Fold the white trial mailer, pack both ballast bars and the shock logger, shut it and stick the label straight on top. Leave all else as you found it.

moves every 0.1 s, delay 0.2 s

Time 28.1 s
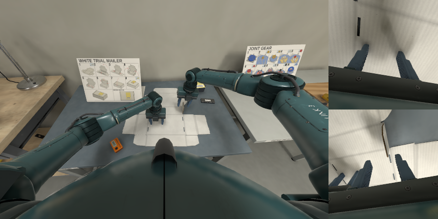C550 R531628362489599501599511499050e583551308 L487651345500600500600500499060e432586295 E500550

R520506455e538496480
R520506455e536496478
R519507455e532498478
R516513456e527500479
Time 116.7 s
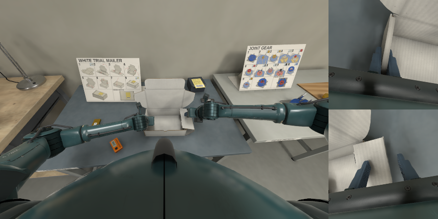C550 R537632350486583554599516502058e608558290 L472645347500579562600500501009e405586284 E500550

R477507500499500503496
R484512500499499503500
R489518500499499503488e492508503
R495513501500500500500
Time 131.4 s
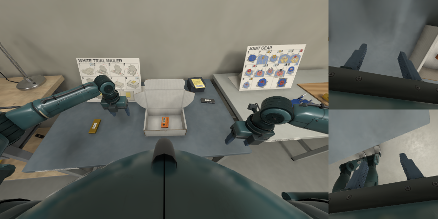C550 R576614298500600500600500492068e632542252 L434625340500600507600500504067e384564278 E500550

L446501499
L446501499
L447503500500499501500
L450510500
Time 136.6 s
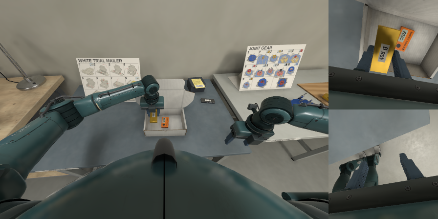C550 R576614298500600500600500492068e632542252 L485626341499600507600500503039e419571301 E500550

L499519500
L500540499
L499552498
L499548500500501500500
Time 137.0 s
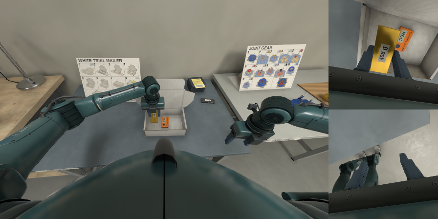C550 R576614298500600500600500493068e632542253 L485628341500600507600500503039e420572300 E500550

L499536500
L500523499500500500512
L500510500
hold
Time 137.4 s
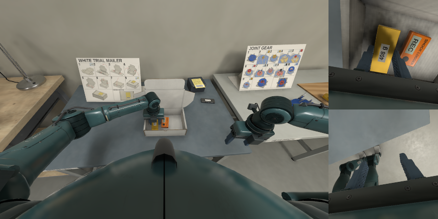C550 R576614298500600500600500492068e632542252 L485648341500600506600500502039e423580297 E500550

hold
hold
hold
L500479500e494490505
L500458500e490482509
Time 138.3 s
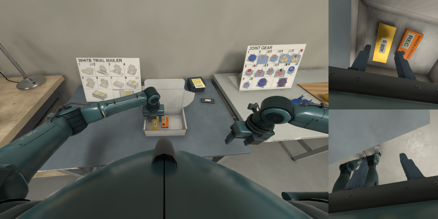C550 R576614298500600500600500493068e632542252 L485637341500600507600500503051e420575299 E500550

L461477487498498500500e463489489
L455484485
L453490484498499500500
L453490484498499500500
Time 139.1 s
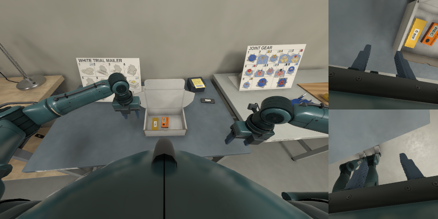C550 R576614298500600500600500493068e632542252 L456617331500600504600499506051e392566287 E500550

L454489484498498500500
L454491484
L456500485498499501500
L461508487498498501500
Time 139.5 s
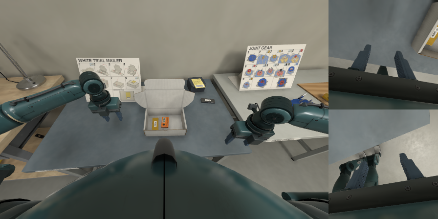C550 R576614298500600500600500492068e632542252 L434612323500600502600499509051e376558270 E500550

L476508492
hold
hold
hold
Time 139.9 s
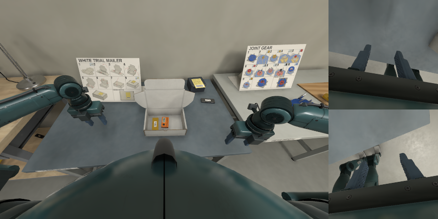C550 R576614298500600500600500492068e632542253 L421614318500600500599500511051e372555262 E500550

hold
hold
B500500503
B500499513
L499500500 B501497526
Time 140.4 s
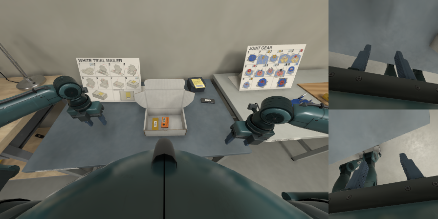C550 R576614298500600500600500492068e632542253 L421614318500600500599500510051e371555262 E500550

B501495540
B501493552
B501492563
B502492571
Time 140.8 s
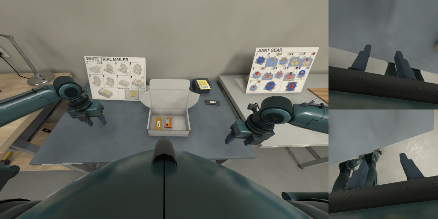C550 R576614298500600500600500493068e632542255 L421614318500600500599500510051e371555259 E500550

B502492575
B502491577
B502491576
B502492573
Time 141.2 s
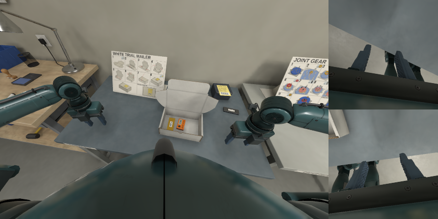C550 R576614298500600500600500493068e632542253 L420614318500600500599500510051e371555261 E500550

B502492566
B502493558
B501495547
B501497534
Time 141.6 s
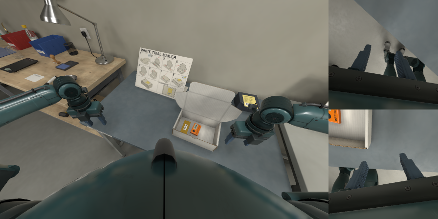C550 R576614298500600500600500492068e632542255 L421614318500600500599500510051e371555259 E500550

B500498520
hold
hold
hold
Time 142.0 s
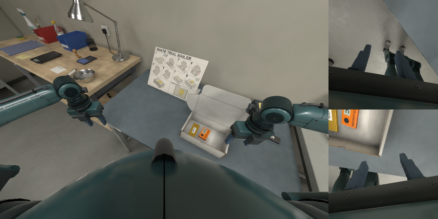C550 R576614298500600500600500492068e632542253 L421614318500600500599500510051e372555261 E500550

hold
R516493501501493500500
R534488502502485500500
R547493503503483500500
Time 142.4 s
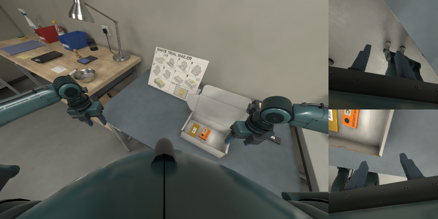C550 R576614298500600500600500494068e633541250 L421614318500600500599500510051e371555261 E500550

R550502504503483500500
R552508507502483500500
R551510510501483500500
R550510514501482500500
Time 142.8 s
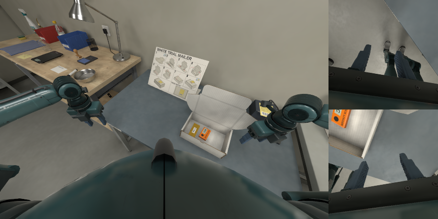C550 R595612300499600504598500518068e634539235 L421614318500600500599500510051e371555262 E500550

R549511517501482500500
R549511520501481500500
R548511521501481500500
R547511521500481500500
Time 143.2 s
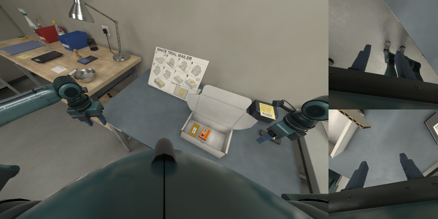C550 R617617306497600505591500542068e634539235 L421614318500600500599500510051e371555262 E500550

R547511522500481500500
R547512522500481500500
R545514520500481500500
R540520518501481500500e495508533
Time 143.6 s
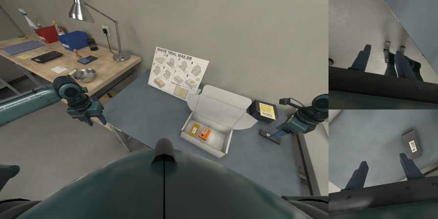C550 R637621315495600505576501565068e634541244 L421614318500600500599500510051e371555262 E500550

R532525515501482500500e492508532
R519517509501488499500
hold
hold
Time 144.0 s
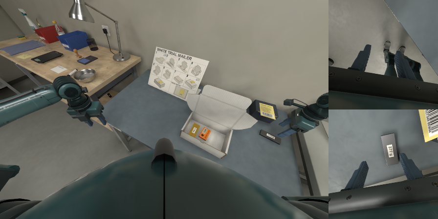C550 R652630322494600504557500582068e631545257 L420614318500600500599500510051e371555261 E500550

R499500500
R500503501500501500500
R502518502500504500500
R503533503500506500500
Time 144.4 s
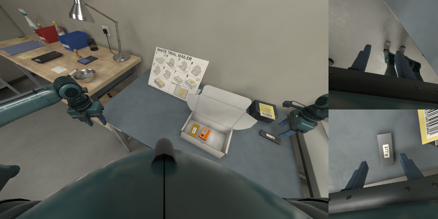C550 R653630322494600504555500583068e631545257 L421614318500600500599500510051e371555262 E500550

R503541503499505500500
R501540501500503500460
R500531500500501500460
R500519499500500500460
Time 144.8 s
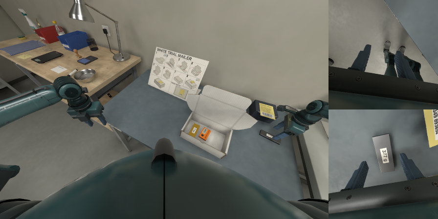C550 R654642324494600504561500580068e628550263 L421614318500600500599500510051e371555262 E500550

R500509501500500500460
R500503500500500499460
R500501500501500499460
R500501500500500500500
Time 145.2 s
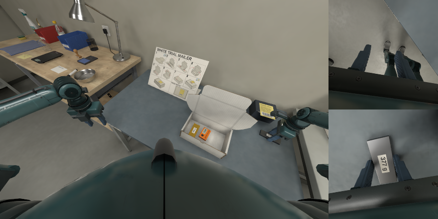C550 R654651324494600504561501579040e626556267 L421614318500600500599500510051e372555262 E500550

hold
hold
R500491501
R499479500500501500500
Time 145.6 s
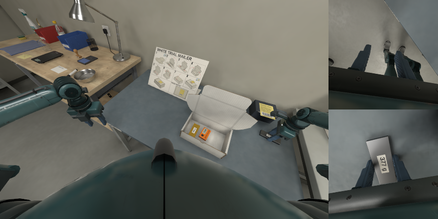C550 R654651323494600504561501579040e626556267 L421614318500600500599500510051e371555262 E500550

R496462498501505499500
R490452493500510500500
R480453486500514500500
R470460480500517500500
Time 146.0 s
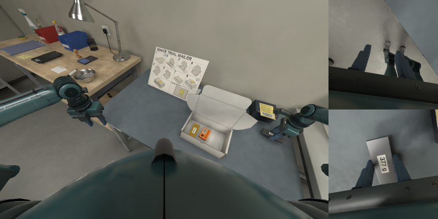C550 R652641323495600504565500576040e630548258 L420614318500600500599500510051e371555261 E500550

R463470476500519500500
R459476474500519501500
R457480474500519501500
R456481475499519501500e500495471
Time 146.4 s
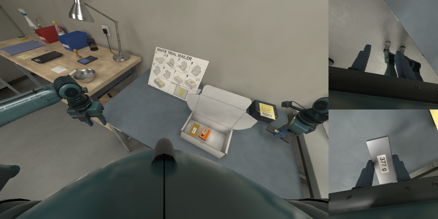C550 R640626314497600506582499557040e634541241 L420614318500600500599500510051e371555262 E500550

R454481477499519501500e499499475 Le500501500
R453481480499519501500
R452479484500519501500
R452480486499519500500
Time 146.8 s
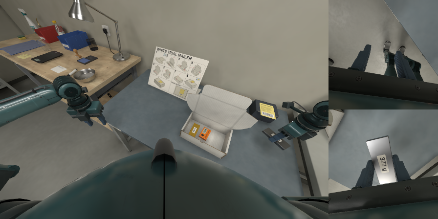C550 R621617304498600506594500533040e634539230 L421614318500600500599500510051e371555261 E500550

R451481490499519500500
R452485495499519501500
R454491501500519501500
R457499508500519500500
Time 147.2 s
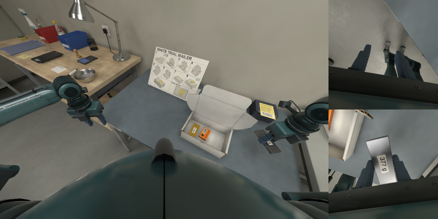C550 R604611299499600506600500510040e634538229 L420614318500600500599500510051e371555262 E500550

R460509516500519500500
R464518522500519500500
R468525526500519500500e489508556
R471528528501519500500
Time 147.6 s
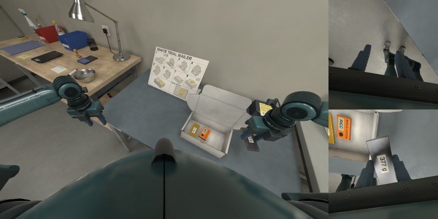C550 R586610302501600506598500482040e634540244 L421614318500600500599500510051e371555262 E500550

R476526526501519499500
R481522520501518500500
R490512511501512500500
R497504503
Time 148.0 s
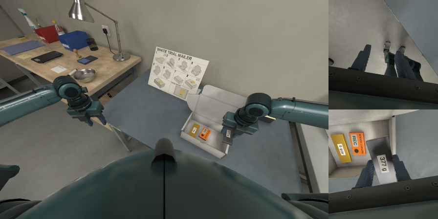C550 R574622313503600505590499456040e628545265 L421614318500600500599500510051e371555261 E500550

R500499500
hold
hold
hold
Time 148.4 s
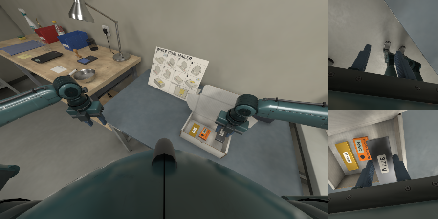C550 R571625316504600506585500447040e626547270 L421614318500600500599500510051e371555261 E500550

R500498500
hold
R500498500
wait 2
R498519500
R496540501
R496551500
R498548500
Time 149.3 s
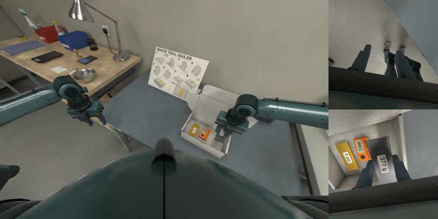C550 R571627316504600506585500447040e625548271 L421614318500600500599500510051e371555262 E500550

R499536499e492512509
R500523499500500500512
R500509500
hold
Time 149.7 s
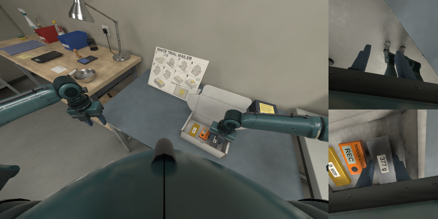C550 R570648316504600506585500447040e620556276 L420614318500600500599500510051e371555261 E500550

R500501500
hold
hold
hold
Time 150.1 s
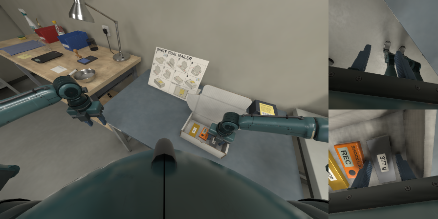C550 R570650316504600506585499447052e620557276 L421614318500600500599500510051e371555262 E500550

R500479500
R500459500
R500449500
R501451498500499500488
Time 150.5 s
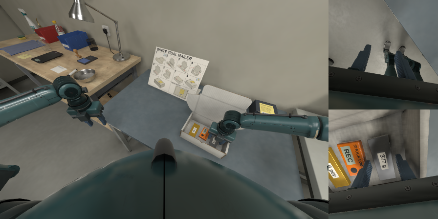C550 R570642316504600506585500447052e622553274 L421614318500600500599500510051e371555261 E500550

R503455493499493500500
R505461487498488501500
R507469481497484501500
R508476477497483501500
